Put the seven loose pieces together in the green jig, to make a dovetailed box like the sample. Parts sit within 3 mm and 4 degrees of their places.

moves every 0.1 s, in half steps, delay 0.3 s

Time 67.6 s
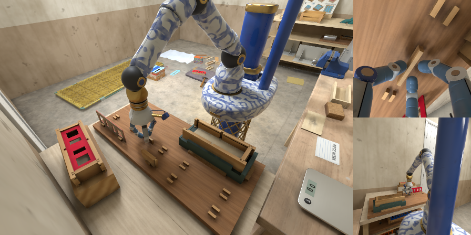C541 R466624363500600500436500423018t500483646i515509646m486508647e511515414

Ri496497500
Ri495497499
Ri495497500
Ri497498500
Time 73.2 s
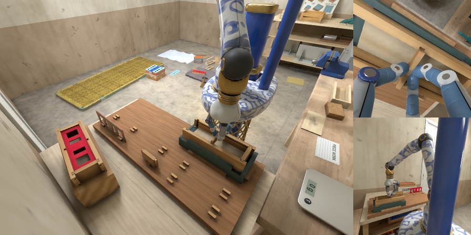C541 R534606347499600501577501436002t500487645i505505645m494505644e536499416

R500510500
R500512500
R500512500
R500510500
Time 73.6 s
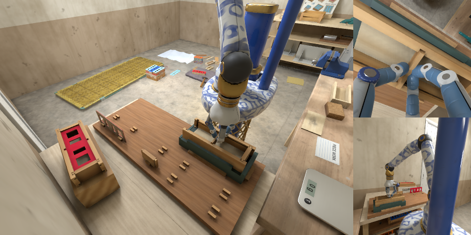C541 R535608347499600501577501436002t500487645i505505645m494505644e535500415

hold
hold
hold
R500498500t500512494i486491490m513492491
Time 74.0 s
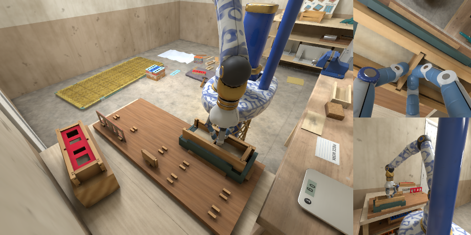C541 R535610347499600501577501436002t500487645i505505645m494505644e535501413

R498496498t500500499i499500500m501500500
R498494498t500499500i501500500m499500500
Rt500499500i501501500m499501500
R500494500t500499499i501501499m498501499
R500492500t500499499i501501499
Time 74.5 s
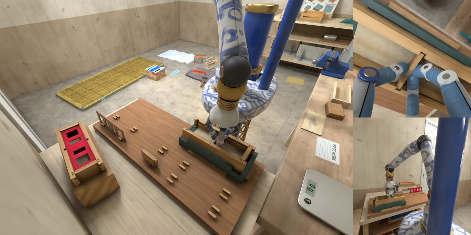C541 R534610347499600501577501436004t500486646i505505645m494505644e535501413

R500492500
R500494500t500499500i501500500
R500496500
Rt500500501i506502501m497501502
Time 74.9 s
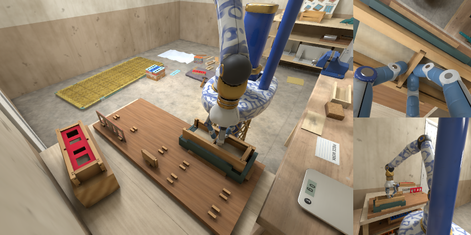C541 R534609347499600501577501436009t500483645i507506645m492507644e535500414

Ri507502501m495502502
Rm495502502
R500496502i504501501m496501502
R500482502
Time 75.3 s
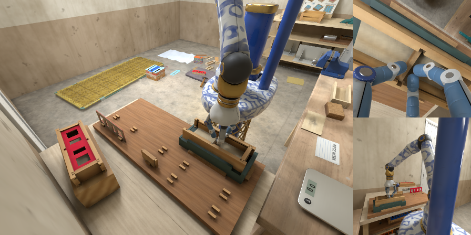C541 R534608347499600501577501436010t500482645i508507645m491507644e535500414

R498466502t500497501i503502501m496501501
R485450503499506504500
R470446508498514508500i502501500
R450462515500522512500t500499500m499501500
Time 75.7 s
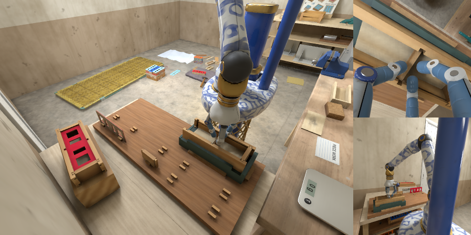C541 R534607347499600501577501436018t500483646i514508646m486509646e536500415

R433482518499528516500
R425492518499532518500
R425492520498532520500
R425492520498532520500
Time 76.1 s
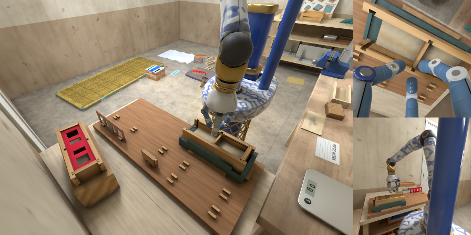C541 R528597348494600500571504429023t500480647i517510647m483509647e540496420

R427494519500532520500
R427496519500532520500e488504498
R427498519498532520500
R425498520498532520500
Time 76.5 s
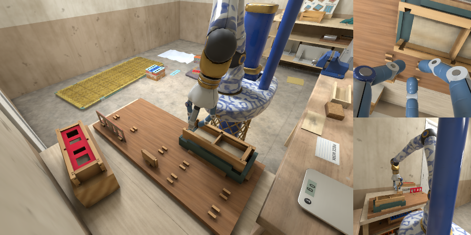C541 R512595352481598501551511415023t500480647i517510646m483510647e541496421

R425500518498532520500
R427504519498532520500
R427504519498532520500
R427506519498532520500
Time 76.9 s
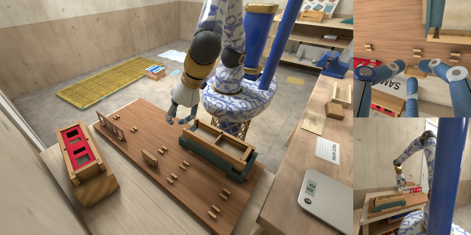C541 R495594356469595507528516405023t500480647i517510646m483510647e538497420

R425508518500532520500
R425510518500532520500
R426512516498532520500
R425512518498532522500
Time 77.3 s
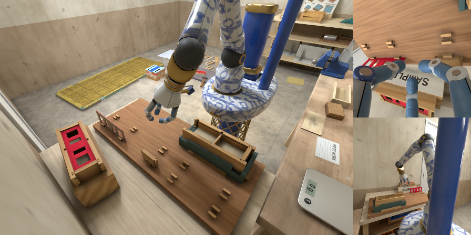C541 R479595360459590514502516401023t500480647i517510646m483510647e534500417

R425514518498530522500
R425514518498530520500
R425516518498532520500
R426516516498532520500
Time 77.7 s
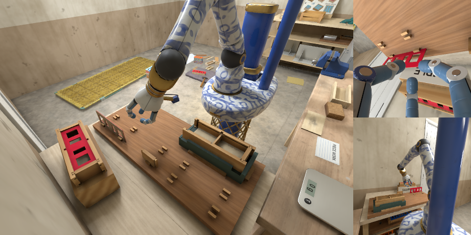C541 R463597364451584524476514404023t500480647i517510646m483510647e528505411

R428516515498530520500
R434512516499528518500
R442510515499524516500
R457510510500518512500e474536487
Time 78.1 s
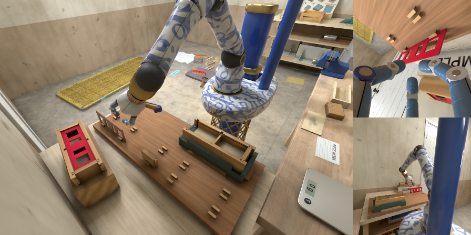C541 R446601368447577535453508412023t500480647i517510646m483510647e521513404

R473506505500510508500
R487502504
R496500501
R500500500500500500500
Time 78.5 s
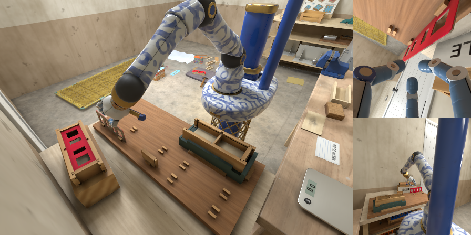C541 R434603371446572544437501422023t500480647i517510646m483510647e515522399

hold
hold
R497514504
R493528505
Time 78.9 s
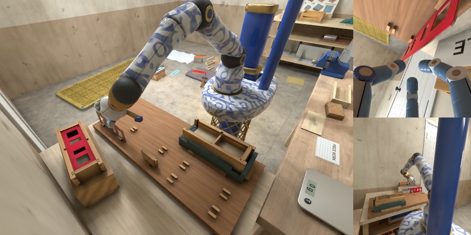C541 R432603371446571545436500423023t500480647i517510646m483510647e514524398

R491538506
R490538508498498500500
R490536508
R490530508t500503500i498499500m503498500
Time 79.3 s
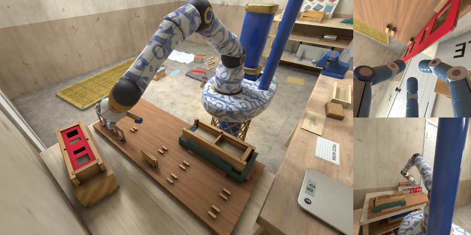C541 R431606371446571545436500423023t500480647i517510646m483510647e513525398

R493526507t500505500i496498500m505497500
R495522505t500505500
R495514503t500505500i496497500m505497500
R498504502t500505500i496497500m505497500
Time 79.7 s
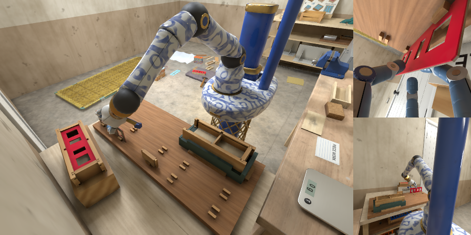C541 R429614373446571545436500423023t500480647i517510646m483510647e511528397

Rt500505500i496497500m505497500
Rt500505500i495498500m505497500
Rt500501500i495498500m505497500
Rt500500499i495497500m506496499
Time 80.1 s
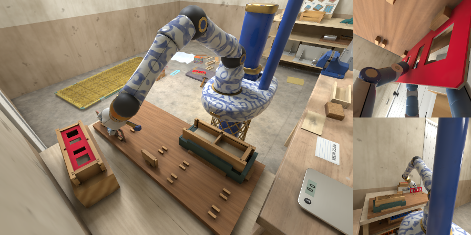C541 R428617374446571545436500423011t500487647i512507647m489506647e510530397

Ri495497499
Rt500508497i493496496m508494495
Rt500518491i482490486m519488485
Rt500526485i473485476m529483474
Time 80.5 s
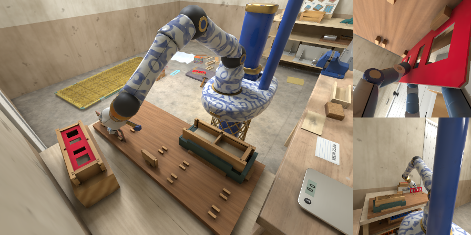C541 R428617374446571544436500423004t500488647i508505647m493505648e510530397

Rt500526483i472484474m530482472
Ri472484475
R500496500
R500482500
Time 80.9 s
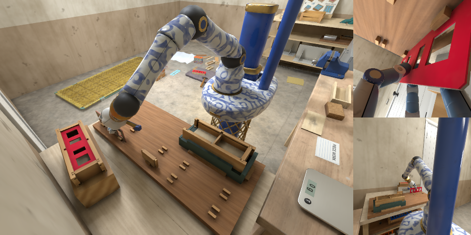C541 R428617374446571544436500423000t500490647i506503646m495504647e510530397

R502462500500502498500
R509442504497506495500
R517432505492512490500
R529442510487520485500
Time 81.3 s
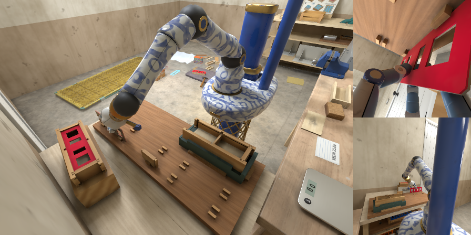C541 R428615374446571544436500423000t500491646i505503646m495504647e510529397

R537462511485524481500
R538474513484528479500
R540478514482528478500
R540476514482528478500
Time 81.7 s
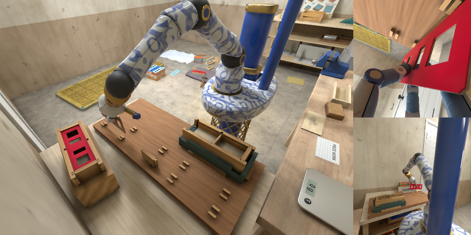C541 R432603375454577544430500428000t500491646i505503646m495504647e512523401

R540478514482528478500
R538480513482530476500
R538480513482530476500
R536482513482528478500
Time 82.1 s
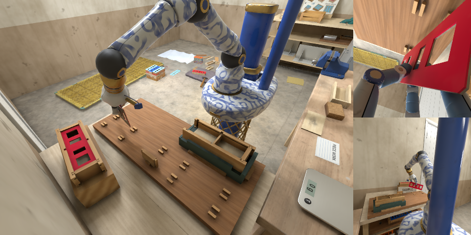C541 R441598378475588541418503443000t500491646i505503646m495504647e512519407

R536482515480528478500
R536484515480530476500
R536486515482530476500
R534488515482528478500e491490539
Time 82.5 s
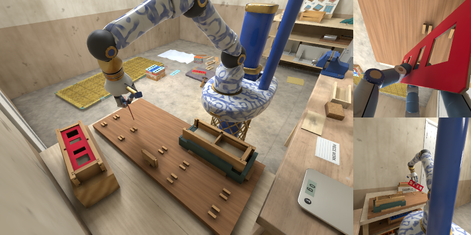C541 R450594380497595532409511460000t500491646i505503646m495504647e511516413

R532490514482528478500
R530492516480530476500
R530492514480528476500
R528494515482528476500
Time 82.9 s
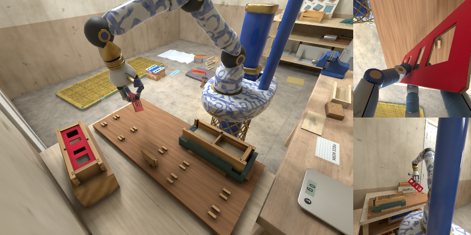C541 R458591383518597518405522477000t500491646i505503646m495504647e510513420

R526496515482528478500
R524500515482528478500
R524500515482528478500
R524504515480528478500
